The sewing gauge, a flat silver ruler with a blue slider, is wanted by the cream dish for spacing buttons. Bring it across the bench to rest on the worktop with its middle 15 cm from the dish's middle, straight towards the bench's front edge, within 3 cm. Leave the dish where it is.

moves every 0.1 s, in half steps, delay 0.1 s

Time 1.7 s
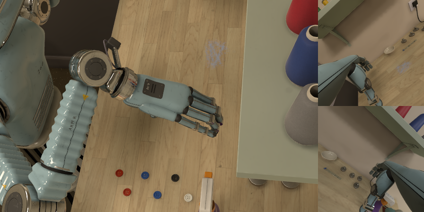C560 R485725370500600500598500482108t516523626i525655627m507655627r489656622l472656603e413713317 L484745498500600500402500518108t516477626i525345627m506345627r489344622l472344603e406750542

hold
R503504506
R509512515498500502500
R518526529496498503500
R527540544497498505500
R533552555495498507500
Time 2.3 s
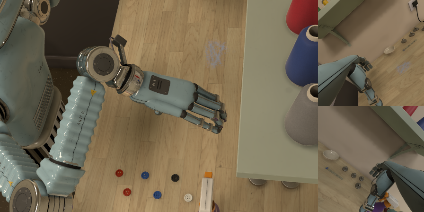C560 R488731376497600498598503483108t516523626i525655627m507655627r489656622l472656603e419714322 L484745498500600500402500518108t516477626i525345627m506345627r489344622l472344603e406750542

R538560560493498505500
R538566562493498505500
R538570562495498507500
R538572560495498507500
R536574558495498505500
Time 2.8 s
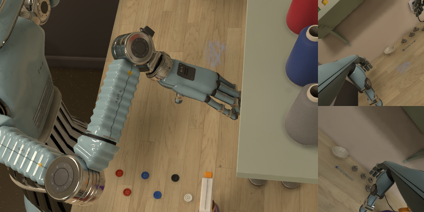C560 R499749393490599492598509484108t516523626i525655627m507655627r489656622l472656603e432721337 L484745498500600500402500518108t516477626i525345627m506345627r489344622l472344603e406750542

R533576557495498505500e533526555
R533578555495496507500
R532580551495496505500
R529584545493498505500
R523576536495498505500
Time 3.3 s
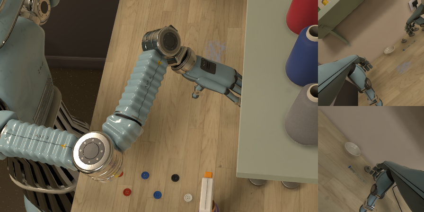C560 R508771407483598486598515486108t516523626i525655627m507655627r489656622l472656603e440730353 L484745498500600500402500518108t516477626i525345627m506345627r489344622l472344603e406750542

R515562524
R507542513 L498498498
R503524504
R502508502
hold
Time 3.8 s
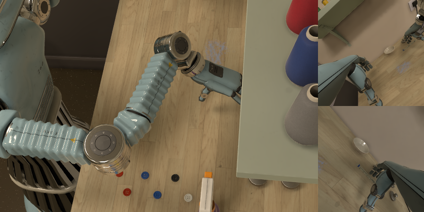C560 R510781411483597485598515486108t516523626i525655627m507655627r489656622l472656603e442735357 L484745498500600500402500518108t516477626i525345627m506345627r489344622l472344603e406750542

hold
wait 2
R500504498
R500510500
R498514500
R498516500
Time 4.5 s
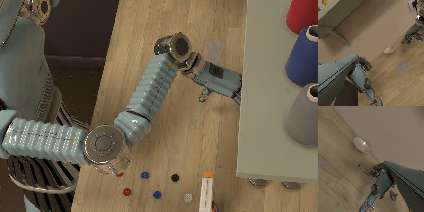C560 R510783411483597485598515486108t516523626i525655627m507655627r489656622l472656603e442736357 L484745498500600500402500518108t516477626i525345627m506345627r489344622l472344603e406750542

R500516500e500502500
R500514500
R500508498
R500508498
R500508498
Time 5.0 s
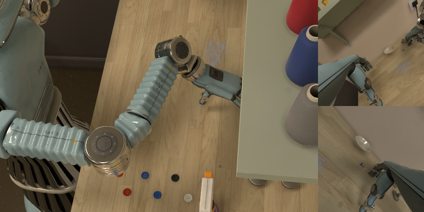C560 R510786411483597485598515486108t516523626i525656627m507655627r489656622l472656603e441737357 L484745498500600500402500518108t516477626i525345627m506345627r489344622l472344603e406750542

hold
hold
R496506509i501498501
R492504522
R487504539
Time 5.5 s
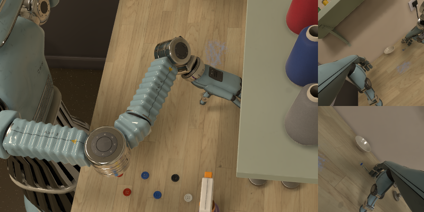C560 R510786412484598485598514486108t516523626i524656627m507655627r489656622l472656603e442737358 L484745498500600500402500518108t516477626i525345627m506345627r489344622l472344603e406750542

R484504554
R480504567i501497502
R480504573
R478506578
R478506576e503494567
